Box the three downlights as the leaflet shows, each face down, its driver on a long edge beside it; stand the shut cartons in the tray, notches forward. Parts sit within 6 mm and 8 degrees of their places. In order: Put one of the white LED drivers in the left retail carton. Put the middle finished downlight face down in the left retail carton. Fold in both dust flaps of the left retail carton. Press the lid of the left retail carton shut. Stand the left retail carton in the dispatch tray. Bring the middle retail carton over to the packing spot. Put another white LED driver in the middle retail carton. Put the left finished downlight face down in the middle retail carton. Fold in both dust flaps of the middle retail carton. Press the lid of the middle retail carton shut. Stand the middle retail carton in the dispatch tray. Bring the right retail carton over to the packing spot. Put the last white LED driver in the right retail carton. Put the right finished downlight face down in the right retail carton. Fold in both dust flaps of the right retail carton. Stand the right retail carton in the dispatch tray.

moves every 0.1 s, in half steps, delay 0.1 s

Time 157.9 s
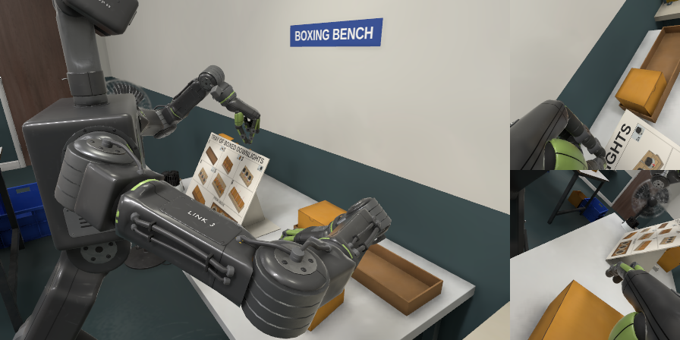C520 R523627414490599510431486571096t515464606i521630607m504630608r487630605l469625583e505570336 L490575516500600499400500496000t514460624i518449625m507457568r490459560l478460555e411566550

R498530499
R499516497
R497508498
R498502499
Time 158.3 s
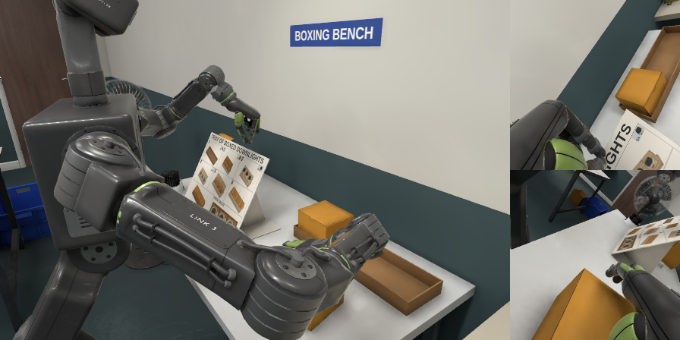C520 R523633414490599510431486571096t515464606i521630607m504630608r487630605l469625583e504572336 L490575516500600499400500496000t514460624i518449625m507457568r490459560l478460555e411566550

hold
hold
Rt500504504i500494505m500495505r500495504l501496505 Li500502499
Rt500505505
Ri500494504m500495504r500495504l501496505
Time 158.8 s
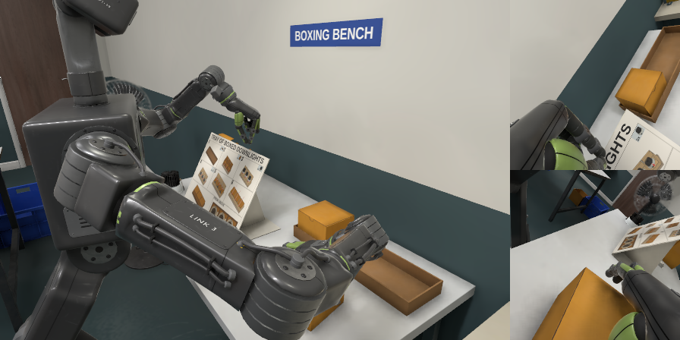C520 R523633414490599510431486571096t515464607i521629608m504629609r487630606l470624584e504572336 L490575516500600499400500496000t514460623i518449625m507457568r490459560l478460555e411566550

Rt500503503i500495504m500495504r500495504l502495505
Rt500501501i500496504m500495504r500496504l501495505 Li501502499
Rt500498497i500496503m500495504r500496504l501496504
Ri500494504m500495504r500495504l500496503
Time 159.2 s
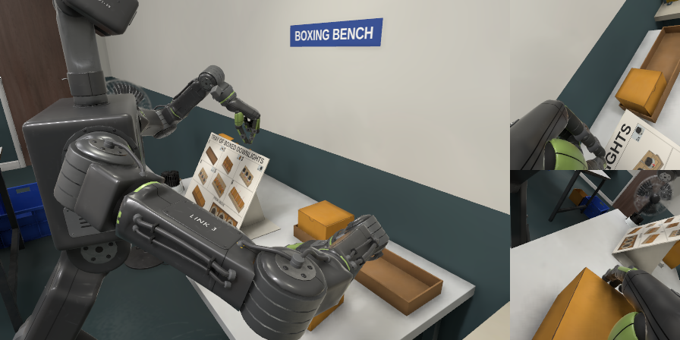C520 R523633414490599510431486571096t516469612i521621615m504621616r487622612l471617592e504572336 L490575516500600499400500496000t514460623i518449625m507457568r490459560l478460555e411566550

Ri500494504m500495503r500494504l500496504
Ri501500500m500495503r500494504l500496504
Rt500499499i500501499m500495503r500494504l500496504 L498498496
Rm500495503r500499500l500495504
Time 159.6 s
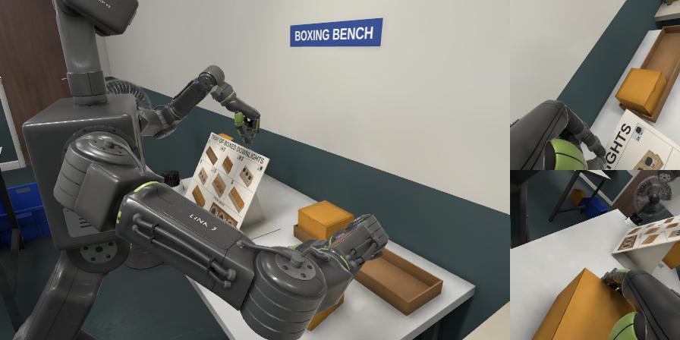C520 R523633414490599510431486571096t515466608i521618617m504616620r488617616l471613596e504572336 L490575516500600499400500496000t514460623i518449625m507457568r490459560l478460555e411566550

Rt500504503i500495503m500499500r500497501l500497502
Rt500514509i500488505m500496500r500496502
Rt500524513i500482506m500492500r500495502 Li500503499
Rt500525511i499482506m500490502r500493502
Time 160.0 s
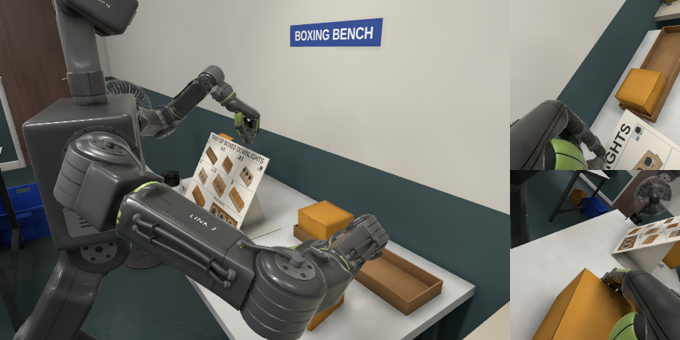C520 R523633414490599510431486571096t516473614i521615618m504613621r488615617l472606601e504572337 L490575516500600499400500496000t514460623i518449625m507457568r490459560l478460555e411566550

Rt500520508i499480507m500486504r500492503l500501500
R501498496t501522507i499479507m500486504r500494502l500498501
Rt501523506i500478507m500485504l500497502
R499498497t499524505i500477506m500486503r500496502l500496502 Lt501497499
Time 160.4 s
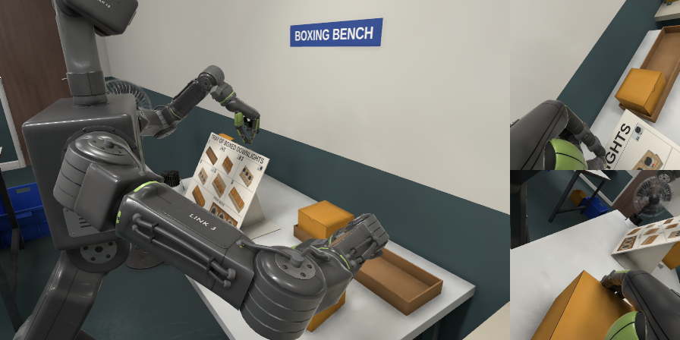C520 R523632414489599510431485571096t517483620i521610621m504608623r487609619l472605602e504572336 L490575516500600499400500496000t514460623i518449625m507457568r490459560l478460555e411566550

R498496496
R497494498499500497500t497521504i500475506r500494502
R498492499m501485502r501492502
R498488499
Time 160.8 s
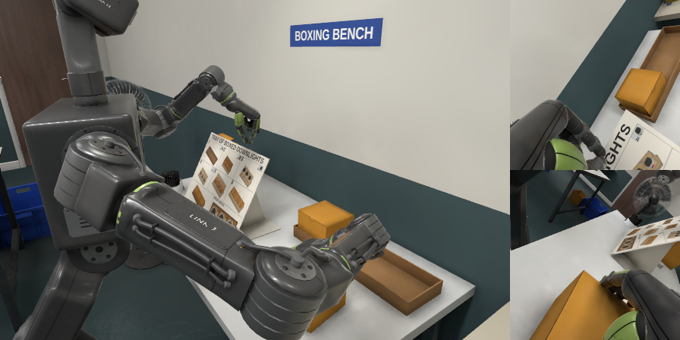C520 R523632414490599510431486571096t518485621i521611621m504608624r487609620l472602603e504572336 L490575516500600499400500496000t514460623i518449625m507457568r490459560l478460555e411566550

R498484499t495520504
R497476501
R497470501t494519504i499475507
R498470499
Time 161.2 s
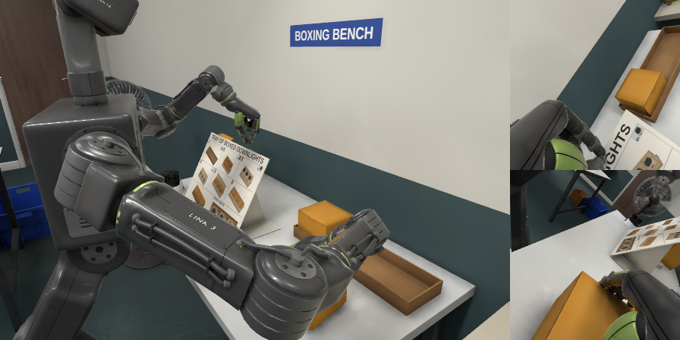C520 R523629414490599510431486571096t517484621i521611621m504608625r488609620l472602603e504570335 L490575516500600499400500496000t514460623i518449625m507457568r490459560l478460555e411566550

R498476499
R498486499
hold
Rt496519504i500474506m501485502r500491503
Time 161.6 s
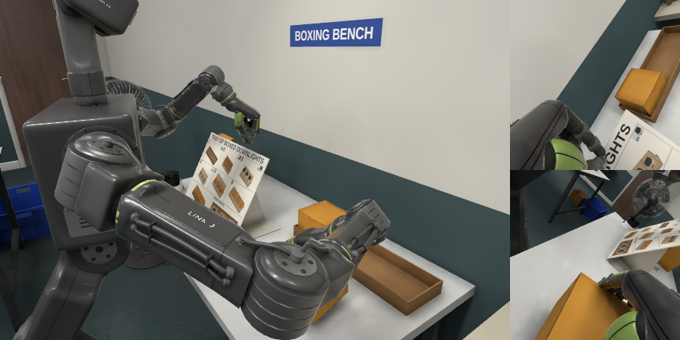C520 R523625414490599510431486571096t515483620i521611622m504608625r488609620l472602603e505569335 L490575516500600499400500496000t514460623i518449625m507457568r490459560l478460555e411566550

hold
R500494500500502500500 Lt501498499
R506486506500510500500r501489503
R515474514500522500500
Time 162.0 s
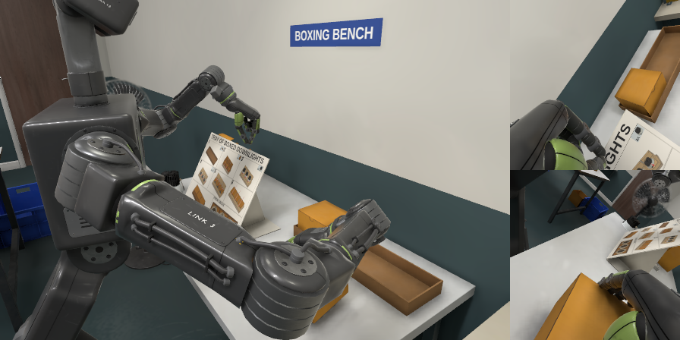C520 R523625414490599510431486571096t515483620i521611622m504607625r488609621l472602603e505569335 L490575516500600499400500496000t514460623i518449625m507457568r490459560l478460555e411566550

R529460529502540501500e503482495
R543448545501556503500t497519504i499474506m501485501r500488503e505476496
R553446558501564503500e510476507
R559448567503568502500e515476517
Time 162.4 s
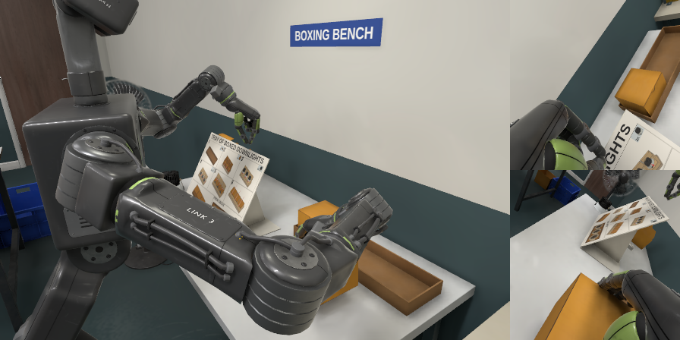C520 R531616422492599512460486591096t516483620i521610622m504607625r488608621l472602603e506564335 L490575516500600499400500496000t514460623i518449625m507457568r490459560l478460555e411566550

R564450570503570502500
R566452571503572502500i500473506m501484501r501487503
R563458575502570501500
R562462577503570499500
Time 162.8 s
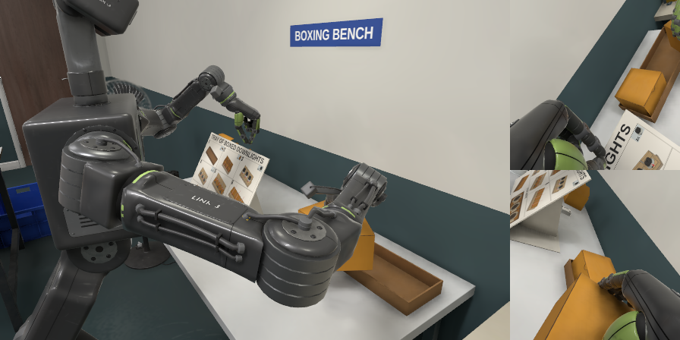C520 R544608436497599516506485599096t516483620i521610622m504607626r487608621l472602603e509560339 L490575516500600499400500496000t514460623i518449625m507457568r490459560l478460555e411566550

R558468576503568499500
R555472574504568501500e520492575
R547480571504566498500
R540490567504562498500
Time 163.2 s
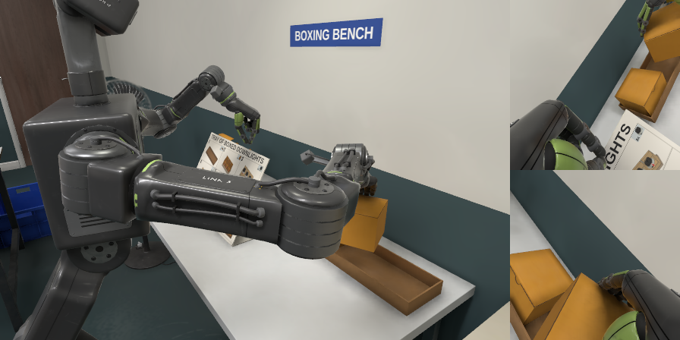C520 R559601454504598517559484579096t517483620i521610622m504607626r488608621l472602603e515555358 L490575516500600499400500496000t514460623i518449625m507457568r490459560l478460555e411566550

R525496552504550498500
R513500532502534497500r501486503
R505500515499518497500
R499498502499506497500
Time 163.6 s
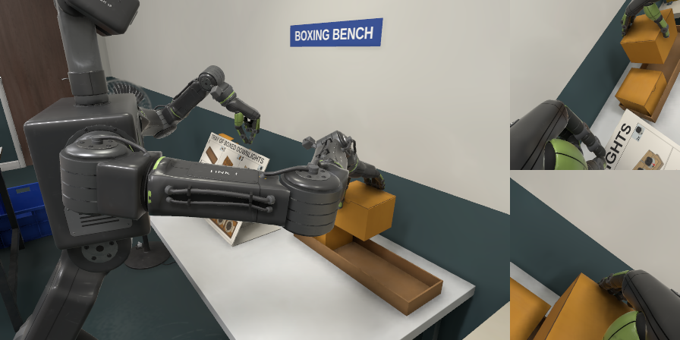C520 R564601464511598517580482557096t517483620i521610622m504607626r488608621l472602603e516556368 L490575516500600499400500496000t514460623i518449625m507457568r490459560l478460555e410566550

R498496496
hold
hold
hold
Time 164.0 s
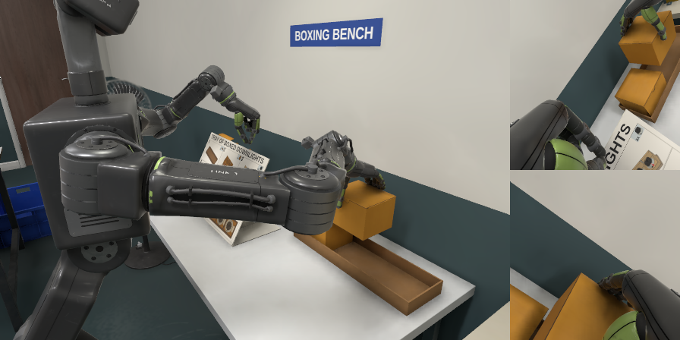C520 R564601465512598516582481555096t517483620i521610622m504607626r488608621l472602603e516556369 L490575516500600499400500496000t514460623i518449625m507457568r490459560l478460555e411566550

R498506499
R499518497
R501534496497500501500
R501544496
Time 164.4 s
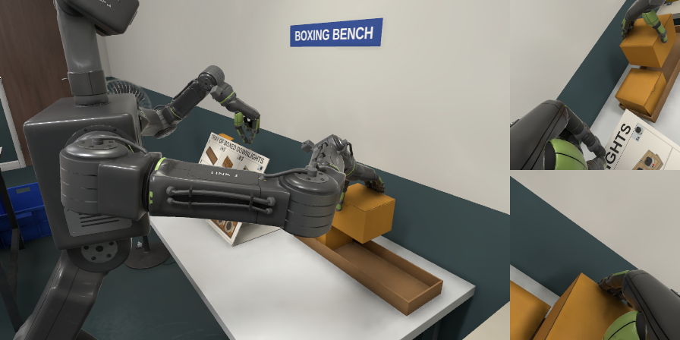C520 R564605465512598516582481555096t517483620i521610622m504607626r488608621l472602603e516558370 L490575516500600499400500496000t514460623i518449625m507457568r490459560l478460555e410566550

R499554497497500501500
R501556498497500501500e494524513
R499554497e496522514 Lt501497499
R499550497e494524513 Le502496501
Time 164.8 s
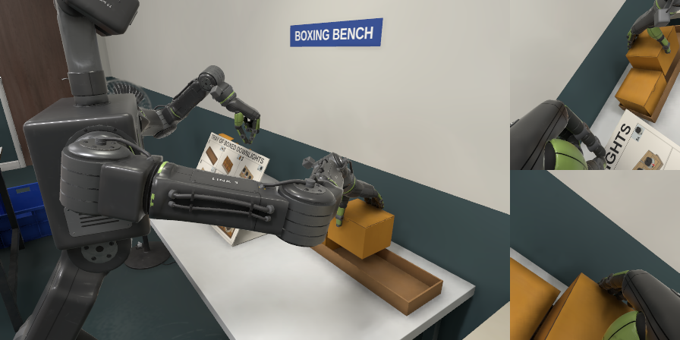C520 R565617465511598514582483555096t517483620i521610622m504607626r488608621l472602603e515563372 L490575516500600499400500496000t514460623i518449625m507457568r490459560l478460555e411566550

R498548496i499472505m502485501r500487503
R499540497500500500500 Lt501497500
R497532498
R498524496
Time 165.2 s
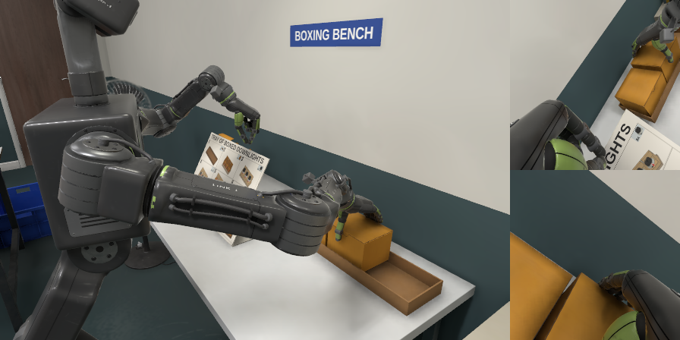C520 R565629465511599513582484555096t517483620i521610622m505607626r487608621l472602603e513570374 L490575516500600499400500496000t514460623i518449625m507457568r490459560l478460555e410565551

R499516497
R499506497
R498504496
hold
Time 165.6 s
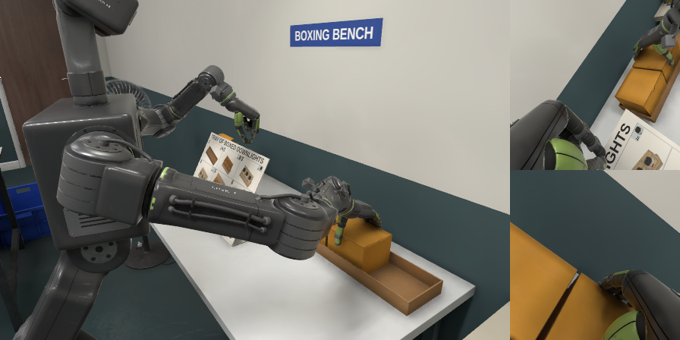C520 R565631465511598514582483555096t517483620i521610622m505607626r487608621l472602603e512571374 L490575516500600499400500496000t514460624i518449625m507457568r490459560l478460555e410565551

hold
Lt501499500i500500501m500500501
Lt500510502i499486503m499502511r500500502l501501501
Rt494520504r501488503 Lt500529503i500468503m498491535r499501527l503505513
Lt501542501i502457500m498464552r497478554l501496538
Lt501542497i504463497m498443543r495443556l496464551
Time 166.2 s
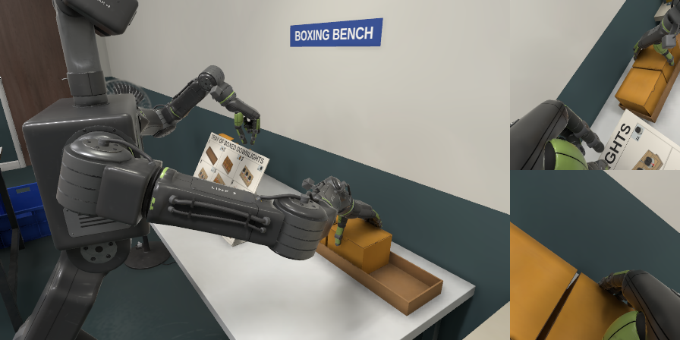C520 R565631465511598514582483555096t517483620i521610622m505607626r488608621l472602603e512571374 L490575516500600499400500496021t514477627i518426629m505455593r490463577l480464563e410565551

Li503478496r498437533l492434533
Li502488496r500456507l493442508
Lt500505499m500486499l496472495
Lr501493498l499491495
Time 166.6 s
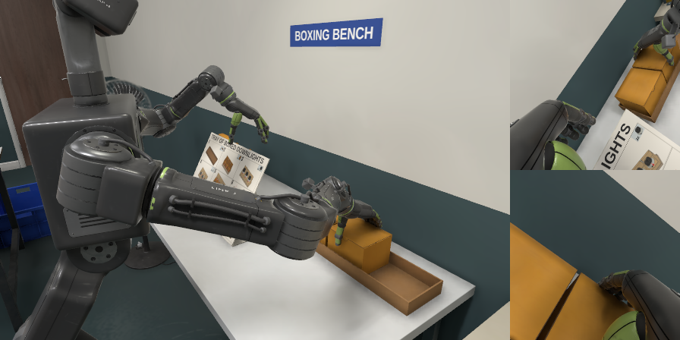C520 R565631465511598514582483555096t517483620i521609622m505607626r488608621l472602603e512571374 L490575516500600499400500496096t515511623i521398625m504402626r487398623l472401605e410565551

Li500496499r500497499l499495497
Lm500498500l499496498
Rt499511503i500486504m501493501r500494502 Lt500488501i500511500m500513500r500512500l500511505
Rt500499500i500500501m500501500r500500501 Lt500488502i500512501l500510505
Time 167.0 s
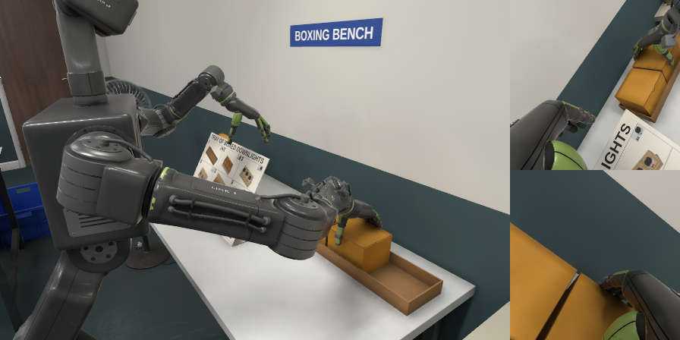C520 R565631465511598514582483555096t517483620i521609622m505607626r488608621l472602603e512571374 L490575516500600499400500496096t515513623i521395624m504394625r487394622l472398604e410565551

R498502496t500498499i500502499m500502499r500502499l500502499 Lt500485501i500513500m500512500r500512500l501510504
Rt499496498i500502498m500503498r500503498l500505497 Lt500488500i500511500m500512500r500512500l500512502
R498500496t498493496i500508494m500511492r500510493l500512492 Lt500489500i500512500m500512500r500512500l500512501
R496496495t499484487i500519482m500522483r500519484l498517487 Lt500489500i500512500m500512500r500512500
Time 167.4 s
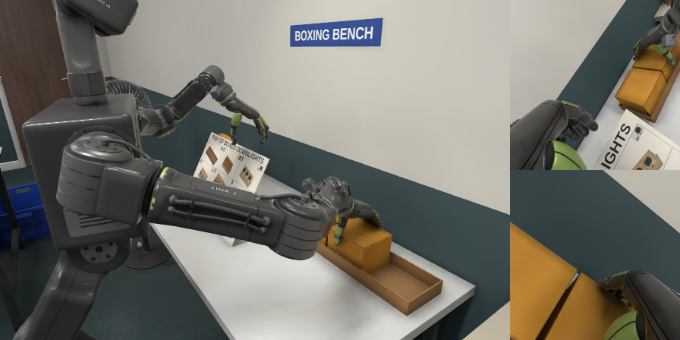C520 R565631465511598514582483555096t517478618i521613621m505611624r488612620l472605601e512571374 L490575516500600499400500496066t515494625i521414625m504413625r488412622l473416610e410565551

R496490495499500502500t500484484i500519479m500515487r500515488l497516485 Lt500489500i500512500m500512500r500512500l500508499
R498476496t498489489i500510488m500510491r500508493l498510489 Lt500490500i500511500m500512500r500512500l500507499
R496462495t499492493i500502498r500504497l499506493 Lt500490500i500505500m500505500r500505500l500503500
R493446493t500499499i500499504e509470489 Lt500497500i500504500m500505500r500505500l500502500
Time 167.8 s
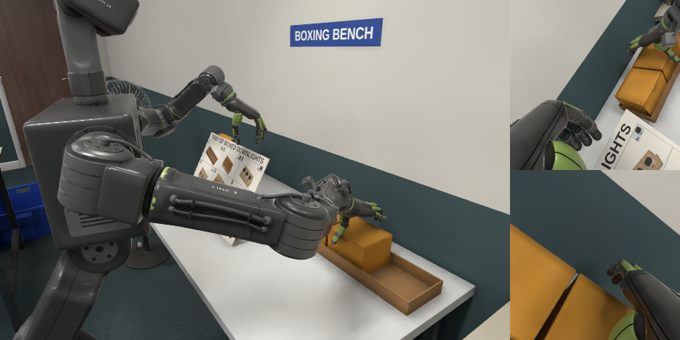C520 R565628464511599513582484555096t515463606i521632603m504629609r488628607l470621588e513569373 L490575516500600499400500496038t515482625i521428626m504428625r488427622l473427609e410565551

R482444481i500498503l499503496e510466473 Lt500496500
R464454460496498502500r500501499 Lt500497499i500503499m500501500l500502500
R443472437495498504500 Lt501485497i500508498m500503499
R428486420494498506500 Lt500499500i500499500m500501500
